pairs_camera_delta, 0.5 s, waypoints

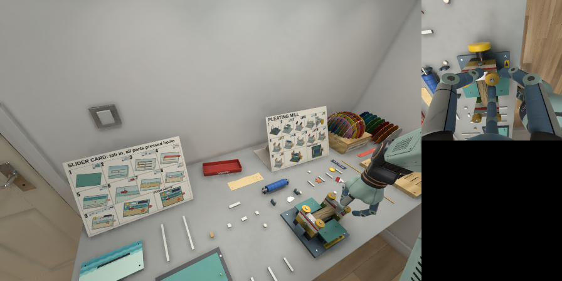R 494 243 579, 0 80 61, -21 59 -78, 35, tips 0 -25 147, 22 13 147, -22 13 147. Base. Camera 668, 0 -80 -60

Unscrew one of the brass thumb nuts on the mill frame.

position x=+0 y=+1 z=+1 grip=-28 thumb thumb_x=+0 thumb_y=+16 thumb_z=-5 index index_x=-19 index_y=-11 index_z=-8 middle middle_x=+19 middle_y=-11 middle_z=-8 | base forward=+0 left=+0 turn_left=+0.0
